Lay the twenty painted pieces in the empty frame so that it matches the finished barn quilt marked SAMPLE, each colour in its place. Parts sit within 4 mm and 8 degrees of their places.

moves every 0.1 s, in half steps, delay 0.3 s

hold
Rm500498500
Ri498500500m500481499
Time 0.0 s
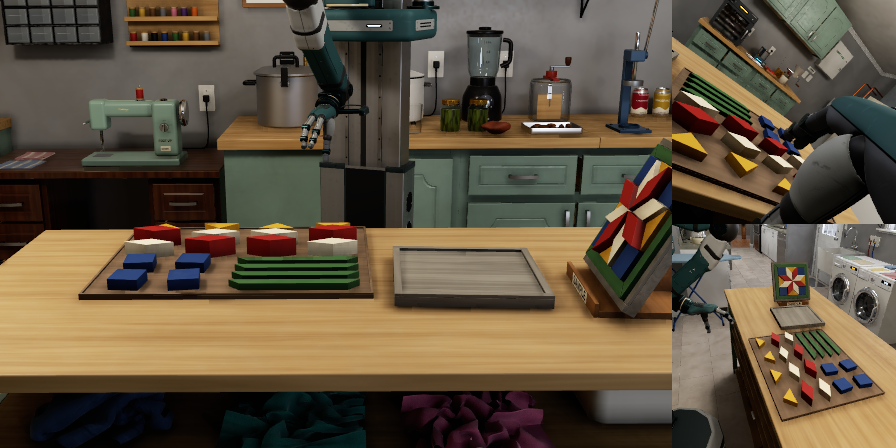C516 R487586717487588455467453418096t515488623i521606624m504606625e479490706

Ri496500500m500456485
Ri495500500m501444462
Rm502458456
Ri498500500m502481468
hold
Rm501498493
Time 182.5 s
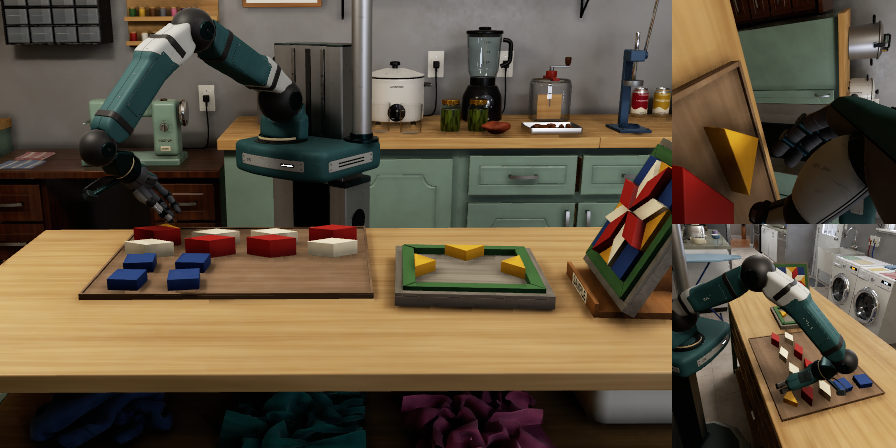C516 R406612667563578503495500600047t515516625i524578626m506578625e419513693

R479520510499508502500
R477526511499508502500
R485528507
R493524502
R500518500
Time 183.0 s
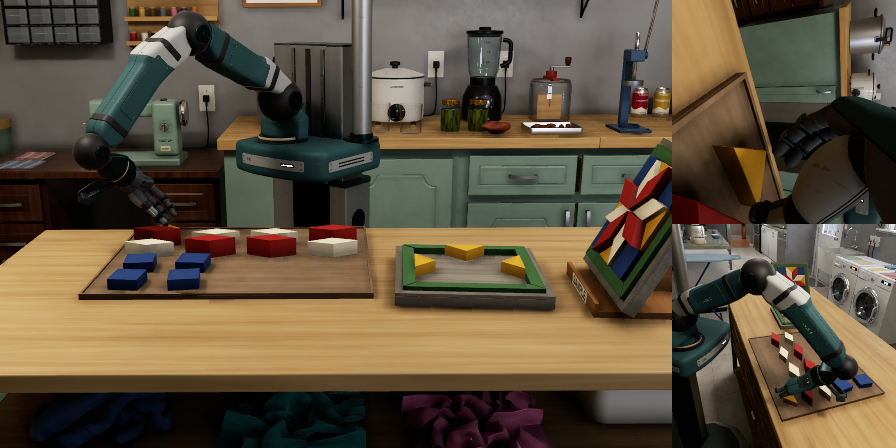C516 R402615668562578501499500600047t515516625i524578626m506578625e417515693

R502512501
R500506500
hold
hold
Rt500507500i500494500m500495500
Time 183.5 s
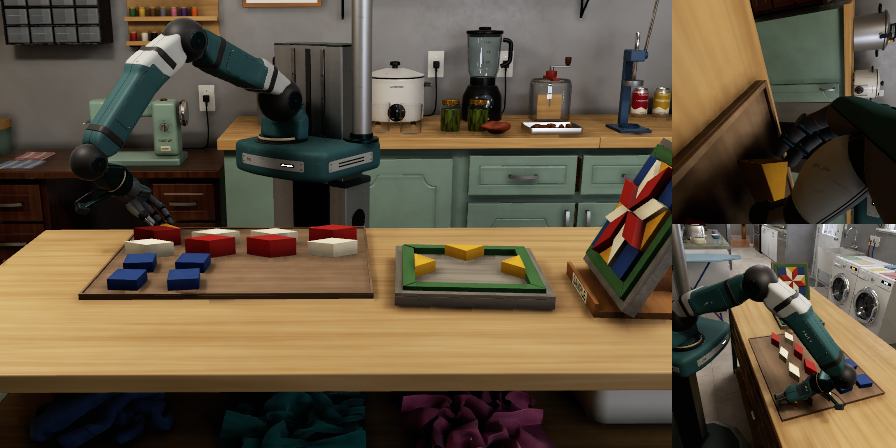C516 R401620669562578500500500600047t515516625i524578626m506578625e414518692

hold
Ri500494500m500495500
Rt500505500i500494500m500495500
Rt500504500i500493500m500495500
Rt500501500i500493500m501495500
Rt500503499i500497499m500499499
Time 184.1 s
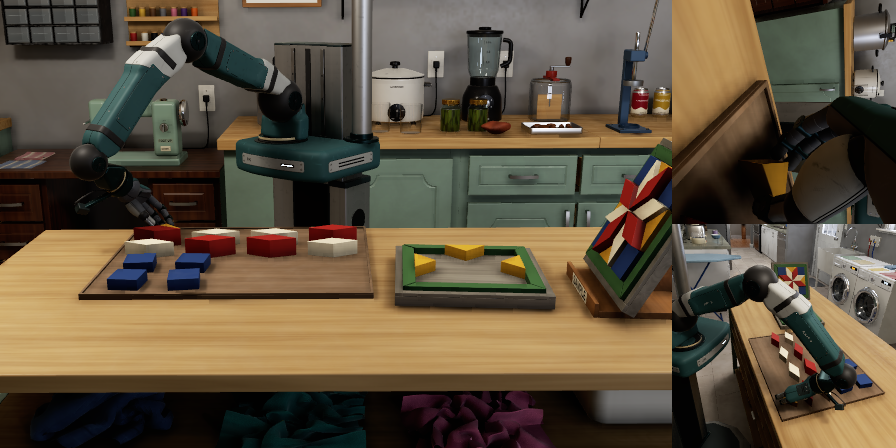C516 R401620669562578500500500600036t515522625i524573626m506573625e414519692

Rt501505499
Rm500500499
hold
R500500500
hold
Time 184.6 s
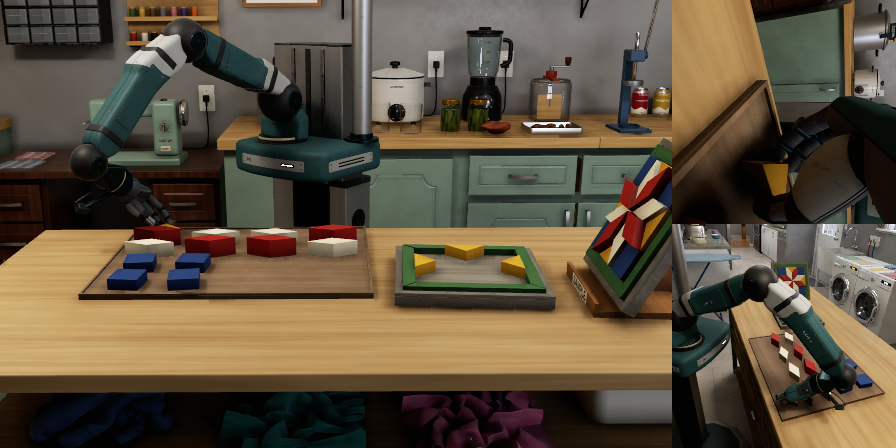C516 R401620669562578500500500600032t515523625i524570625m506571625e414519692

hold
R500490500
R502476501
R510456495494494500500
R526444488486484497500
R553442472473466492500
R579454458462448488500
R597472450454434485500
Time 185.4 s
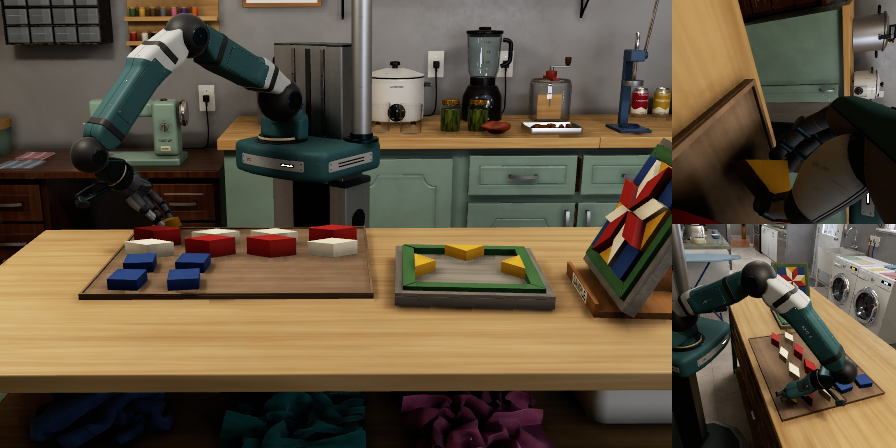C516 R402615668562578500498502600031t515524624i524570625m506571625e416514694

R603486446453424483500
R603494444453420483500
R604500442455418484500
R603500444457416484500
R603500444459414485500
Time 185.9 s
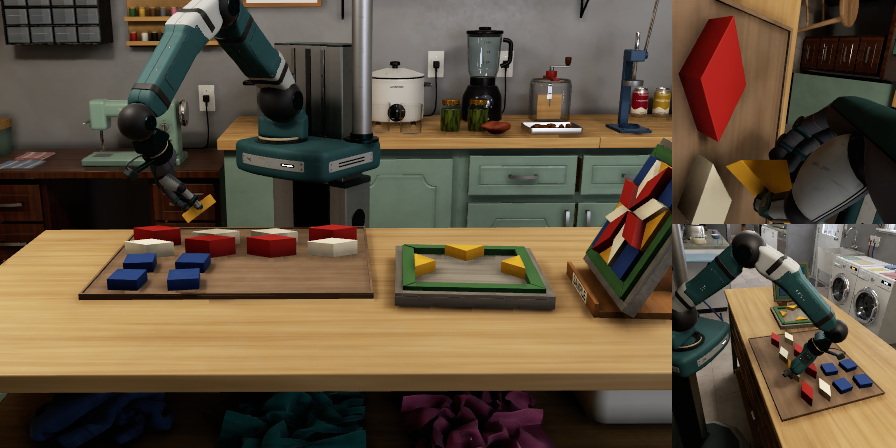C516 R424605657569572507453538580031t515524624i524570625m506571625e435499696

R602500443461414486500
R602500443464414487500
R604498442464414489500
R606496443463414491500
R610496444464412493500
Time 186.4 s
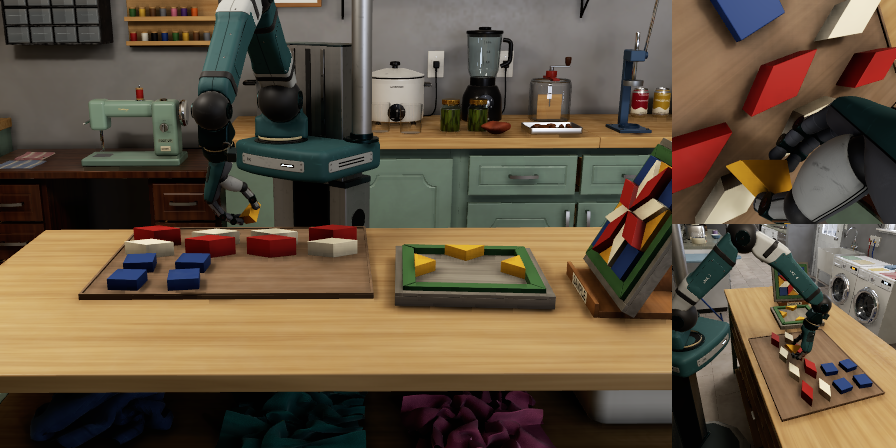C516 R454604643563569535425566506031t515524624i524570625m506571625e453493696

R612498445463412495500
R614498444463412497500
R618496445464414500500
R622496446463414502500
R625498450460414505500
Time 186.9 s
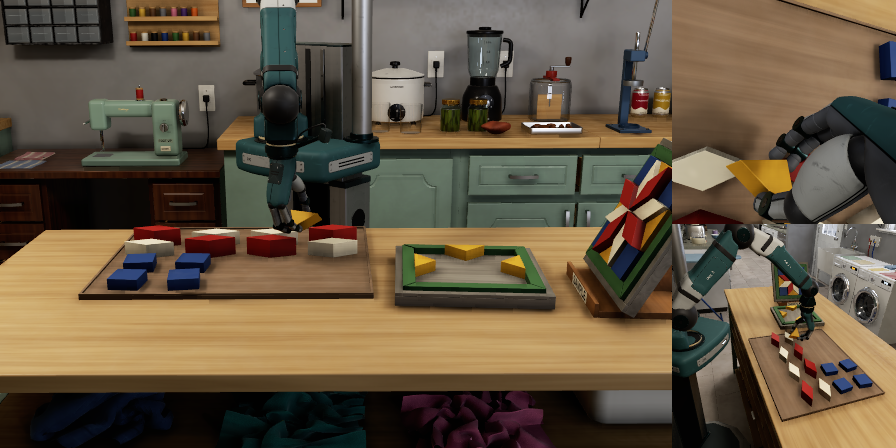C516 R483604629531580552459560432031t515524624i524570625m506571625e468493695

R627498450457416506500
R627500450455418507500
R629500451454418511500
R628502453450420514500
R627504455448424515500
